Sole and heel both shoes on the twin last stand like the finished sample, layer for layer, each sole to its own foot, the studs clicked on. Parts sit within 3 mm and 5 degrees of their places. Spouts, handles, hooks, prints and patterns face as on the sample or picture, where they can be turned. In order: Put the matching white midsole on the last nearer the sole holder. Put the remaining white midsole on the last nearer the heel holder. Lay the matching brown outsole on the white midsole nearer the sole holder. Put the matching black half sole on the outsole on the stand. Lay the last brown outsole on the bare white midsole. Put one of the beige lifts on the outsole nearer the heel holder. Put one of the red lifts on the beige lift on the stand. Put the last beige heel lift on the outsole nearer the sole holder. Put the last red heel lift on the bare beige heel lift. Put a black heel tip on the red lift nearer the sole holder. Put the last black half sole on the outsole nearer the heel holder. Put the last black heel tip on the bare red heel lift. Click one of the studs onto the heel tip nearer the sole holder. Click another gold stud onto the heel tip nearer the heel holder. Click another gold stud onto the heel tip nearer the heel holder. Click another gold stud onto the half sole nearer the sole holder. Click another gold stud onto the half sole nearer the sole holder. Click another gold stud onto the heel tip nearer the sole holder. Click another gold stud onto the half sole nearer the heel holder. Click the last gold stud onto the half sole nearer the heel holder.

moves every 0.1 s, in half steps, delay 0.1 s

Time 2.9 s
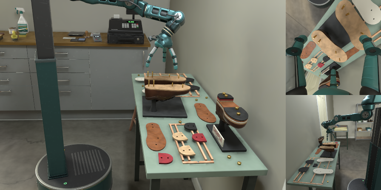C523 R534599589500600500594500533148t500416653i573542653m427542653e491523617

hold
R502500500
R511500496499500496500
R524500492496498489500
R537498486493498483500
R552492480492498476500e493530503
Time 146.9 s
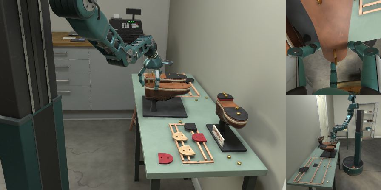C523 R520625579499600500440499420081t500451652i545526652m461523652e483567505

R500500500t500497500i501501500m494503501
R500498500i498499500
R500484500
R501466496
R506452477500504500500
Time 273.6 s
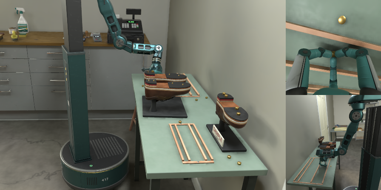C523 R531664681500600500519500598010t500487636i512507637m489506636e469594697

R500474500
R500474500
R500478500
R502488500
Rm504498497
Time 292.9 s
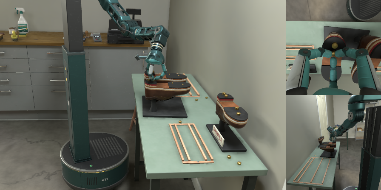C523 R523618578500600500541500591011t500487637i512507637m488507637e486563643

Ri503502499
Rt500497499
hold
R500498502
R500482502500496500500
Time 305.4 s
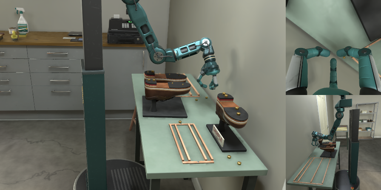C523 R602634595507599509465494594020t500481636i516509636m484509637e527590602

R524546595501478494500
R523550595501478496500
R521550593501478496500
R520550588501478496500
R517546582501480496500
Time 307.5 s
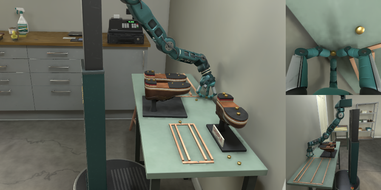C523 R611665635509599511436497577020t500481636i516509636m484509637e539580620

hold
R500500500t500503500i498499500m503498499
Rt500505500i496498500m505497499
Rt500505500
Rt500504500i496497500m504498500
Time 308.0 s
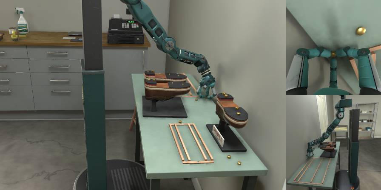C523 R611665635509599511437497577014t500485636i514508637m487507636e540579620

Rt500504500i496497500m504498500
Rt500499500i496497500m500500501
Rt500500499i498499498m502499498
Rt500502498i496498496m505497496
Rt500503498
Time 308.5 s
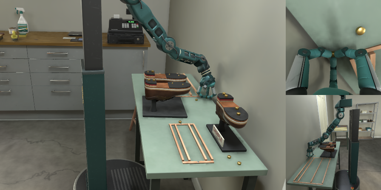C523 R611665635509599511437497577010t500486636i511506637m488507637e540579620

R500494500
R500488500
R500484500
R500482500
R500478500
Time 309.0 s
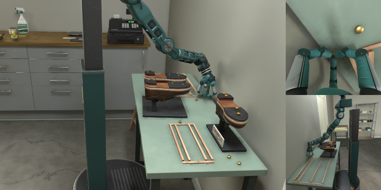C523 R611663635509599511436498577010t500487636i511506636m488507637e538581619

R500476500
R500474500
R500476500
R500486500
hold
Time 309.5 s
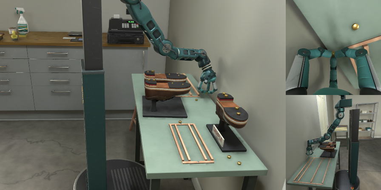C523 R611657635509599511436498577010t500487636i511506636m488507637e536583618

R500500500
hold
R500496500t500505496i495497496m508496494
R498480500500498500500t500512491i486492489m516491486
R492460497498496500500t500518485i478487479m524486476
R483434491498492500500t500521483i476486475m526485472
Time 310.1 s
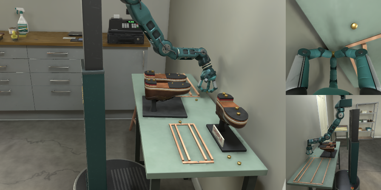C523 R611654635509599511436498577009t500487636i511506636m488507637e535583618

R470416485498490502500m526485471
R459406479498488502500t500521482
R449408475497486504500
R442414474497486504500
R436418471497486504500
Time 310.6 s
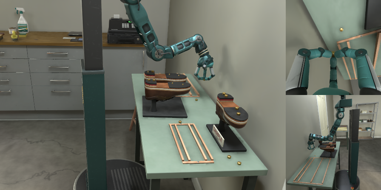C523 R601632630507599509428499570009t500487637i511506636m488507637e525590614

R426428469497484504500
R419436466495484505500
R411452465495484505500
R405468464497482504500
R404490466497482504500
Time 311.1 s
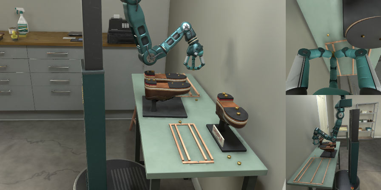C523 R580615622504600507419499559009t500487637i511506636m488507637e515595609

R410504469497484504500
R429514476498488502500
R450514483500492502500
R475510492
hold
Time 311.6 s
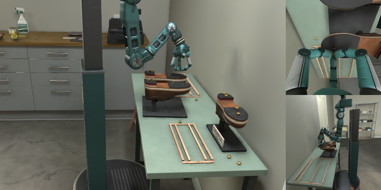C523 R561616616502600507413499549009t500487637i511506636m488507637e496599602

hold
hold
R500508500500498500500
R500516498
R500520498t500521480i476486476m527485471
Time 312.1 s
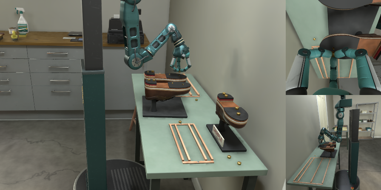C523 R561618616502600507413498548009t500487637i511506636m488507637e495599601

R500520498500500498500
R500518500
R500516500
R500510502
hold
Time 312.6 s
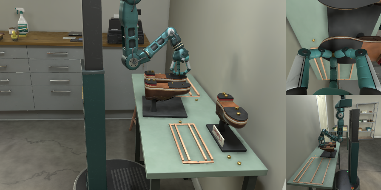C523 R561623615503600507413499548009t500487636i511506636m488507637e492599600

hold
R502504500
R500508500
R500514500
R500522500
R500528500
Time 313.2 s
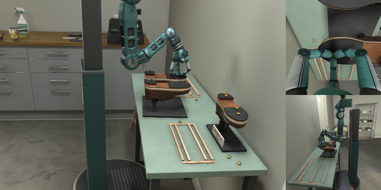C523 R561623615504600507412500548009t500487636i511506636m488507637e491599599

R502534500t500520483i475486473m526485472
R502534500
hold
Ri475486475m526485474
hold
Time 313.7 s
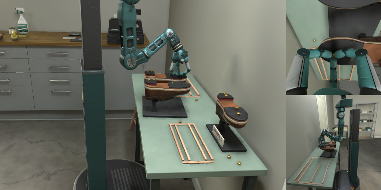C523 R561624615505600507413501548010t500487634i511506635m488507635e490599599

hold
R502520500
R502508500
R502502500
R502496500
R502496500
